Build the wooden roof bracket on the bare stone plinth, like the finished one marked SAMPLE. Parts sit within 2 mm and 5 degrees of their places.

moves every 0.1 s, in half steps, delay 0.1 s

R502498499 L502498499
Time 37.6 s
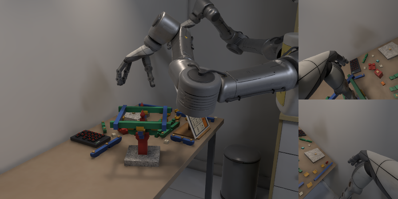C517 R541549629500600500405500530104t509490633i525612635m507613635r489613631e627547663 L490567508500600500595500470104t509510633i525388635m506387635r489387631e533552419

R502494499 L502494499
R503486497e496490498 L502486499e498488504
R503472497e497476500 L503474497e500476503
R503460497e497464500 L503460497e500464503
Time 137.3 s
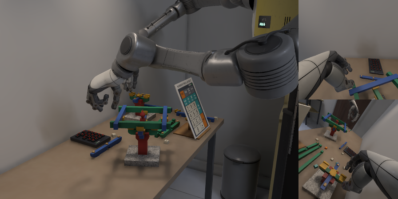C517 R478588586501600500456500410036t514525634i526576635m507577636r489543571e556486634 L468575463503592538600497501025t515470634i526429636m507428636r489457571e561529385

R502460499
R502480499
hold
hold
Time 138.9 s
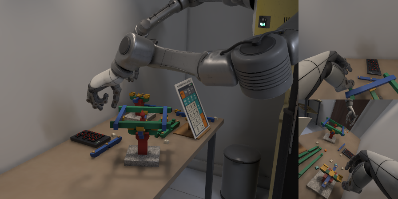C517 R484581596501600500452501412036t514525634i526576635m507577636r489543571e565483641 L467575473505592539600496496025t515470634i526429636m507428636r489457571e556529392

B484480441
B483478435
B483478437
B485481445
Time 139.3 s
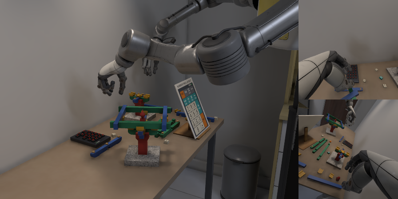C517 R507581630501600499438500421036t514525634i526576635m507577636r489543571e588483657 L470574512511592537598497479025t515470634i526429636m507428636r489457571e545529412

B489486458
B494492474
hold
hold
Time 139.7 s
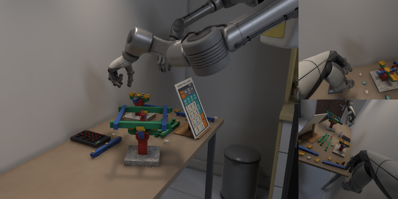C517 R524581648500600499430500429036t514525634i526576635m507577636r489543571e613483669 L475574535515592535595497469025t515470634i526429636m507428636r489457571e538529431

hold
hold
hold
hold
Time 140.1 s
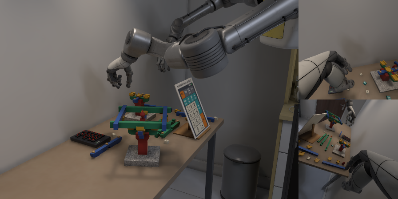C517 R523581647501600499430500428036t514525634i526576635m507577636r489543571e612483669 L474575534515592536595497469025t515470634i526429636m507428636r489457571e538529431

hold
hold
hold
hold
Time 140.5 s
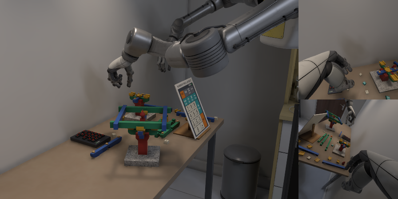C517 R523581648501600499430500428036t514525634i526576635m507577636r489543571e612483669 L474575534515592536595497469025t515470634i526429636m507428636r489457571e538529431

R503500497 L504500499
R503510500e497520500 L504510499e498512504
R503528500e497536500 L502528499e497530505
R503542497e497550500 L500542497e498544504
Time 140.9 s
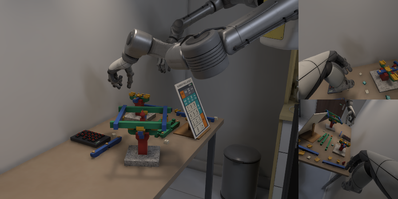C517 R524584648501600499430500428036t514525634i526576635m507577636r489543571e612486669 L474578534515592535595497469025t515470634i526429636m507428636r489457571e538533431

R500550497e496558501 L502550499e499548506
R500552497e494558499 L503552497e502548506
R503542497e497550500 L503542497e499542506
R504536499e497546500 L503538497e498540504
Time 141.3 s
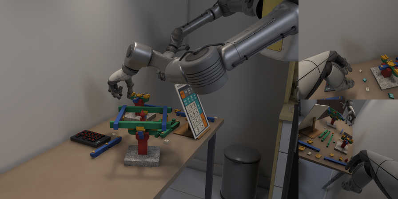C517 R523594648501600499430500428036t514525634i526576635m507577636r489543571e612495669 L474588534515592535595497469025t515470634i526429636m507428636r489457571e538541432

R504534499e497544500 L503536497e497540505
R502524499e497538500 L502528499e495534504
R500510497 Le495518504
hold
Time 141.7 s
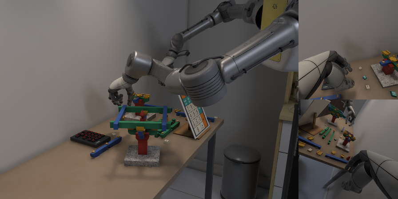C517 R524601648501600499430500428036t514525634i526576635m507577636r489543571e612503669 L474595534515592535595497469025t515470634i526429636m507428636r489457571e538549432

hold
hold
hold
R490486482500498500500t500502500i500499500m500498500
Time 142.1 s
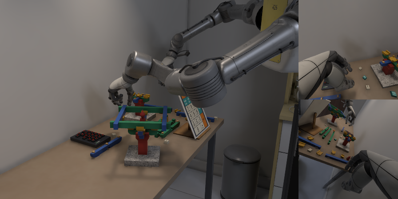C517 R524601648501600499430500428036t514525634i526576635m507577636r489543571e612503669 L474595534515592535595497469025t515470634i526429636m507428636r489457571e538549431

R479476463500496500500t500503500m500498499
R467492441500494500500t501508499i499497500m500496499r500500498
R457516426501492502500t499500500i499500500m500499500r500500501
R452532420501492502500t500504500i500498500m500498500r500501500
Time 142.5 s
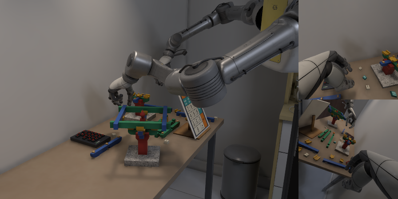C517 R516600637501600500433500425028t515530634i525574635m507573635r489543570e607508669 L474595534515592535595497469025t515470634i526429636m507428636r489457571e538550431

R452538423501492502500t500497500i501500500m500501500r500500501
R455542423501490502500m500501500
R456544425500490503500 L503498497
R461548431500492503500e446560472
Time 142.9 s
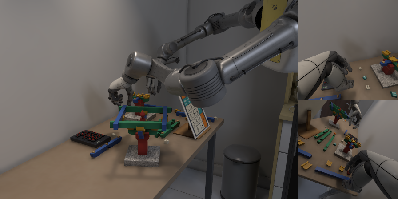C517 R507609622501600500438501421031t515528634i526574635m507574635r489543571e599519666 L474595534515592535595497469025t515470634i526429636m507428636r489457571e538549432

R467552441501494502500
R477550459501496502500
R489542478
R498522491
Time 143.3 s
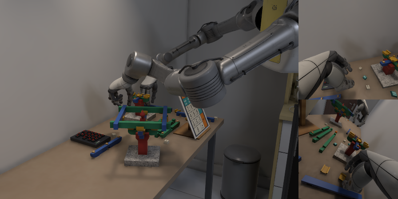C517 R500620612501600500441501419032t515527634i526574635m507574635r489543571e589531660 L474595534515592535595497469025t515470634i526429636m507428636r489457571e538550431

hold
hold
hold
R502498499500498500500
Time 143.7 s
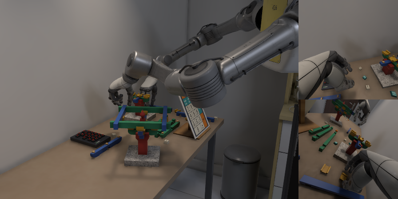C517 R500622611500600500441500419032t515527634i526574635m507574635r489543571e588534659 L474595534515592535595497469025t515470634i526429636m507428636r489457571e538550431

hold
R503504497
R503514497
R503522497
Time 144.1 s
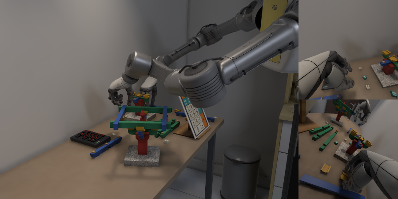C517 R500623611500600500442500419032t515527634i526574635m507574635r489543571e588534659 L474595534515592535595497469025t515470634i526429636m507428636r489457571e538550431

R503522497
R502514499
hold
hold
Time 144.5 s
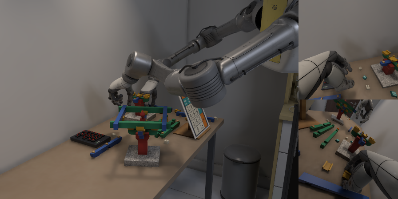C517 R500627611500600500442500419031t515527634i526574635m507574635r489543571e587537657 L474595534515592535595497469025t515470634i526429636m507428636r489457571e538550431

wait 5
Rt500502500i500497500m500497500
R502498499t501503500i500495500m500495500
hold
Rt500503501i499495500m500495500
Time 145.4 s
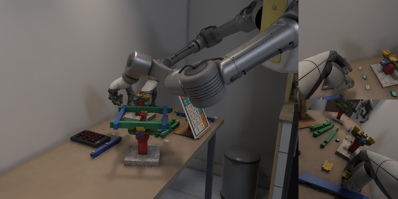C517 R500627611500600500442500419026t515529634i526571635m507571635r489543571e587537657 L474595534515592535595497469025t515470634i526429636m507428636r489457571e538550431

Ri500495500m500495500
Rt500503500i500495500m500495500
Ri500499500m500499500
Rt501509498i499498499m500498499r500500499
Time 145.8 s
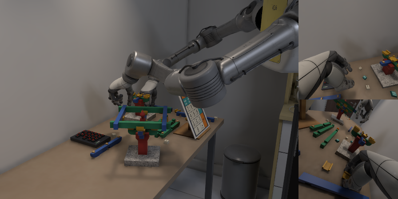C517 R500627611500600500442500419022t515529635i526567636m507567636r489543571e587537657 L474595534515592535595497469025t515470634i526429636m507428636r489457571e538550431

Rt501515496i499496498m499496497r500500497
Rt501515496i499494498m499494497
Rt501515496i499492498m499492497r500500497
Rt501514496r500500497
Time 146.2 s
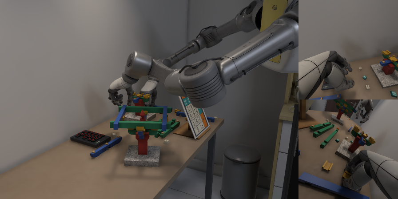C517 R500627611500600500442500419020t516532634i526568635m506568635r489543568e587537657 L474595534515592535595497469025t515470634i526429636m507428636r489457571e538550431

Rt501514496r500500497
Rt501514496r500500497
Rt501514496m500493497r500501497
Rt501514496r500501497
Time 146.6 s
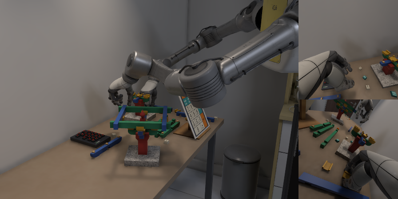C517 R500627611500600500442500419019t515532634i526567636m506567635r489544564e587537657 L474595534515592535595497469025t515470634i526429636m507428636r489457571e538550431

Rt501515496r500501497
Rt501515496r500501498
Rt501515496
R502496499t501515496r500502499 L502482493497502503500
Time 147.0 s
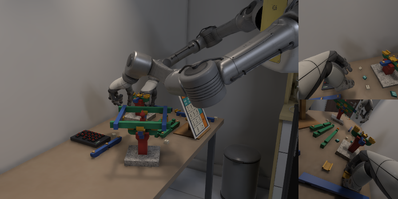C517 R500627611500600500442500419019t515532634i526567636m507567635r489545561e587537657 L474595534515592535595497469025t515470634i526429636m507428636r489457571e538550431

R502492499t501515496 L503454487493508504500
R503474497t501515496 L501432476485514507500
R503446497t501515496 L502420462479518509500
R502418499t501515496 L503418451476520512500
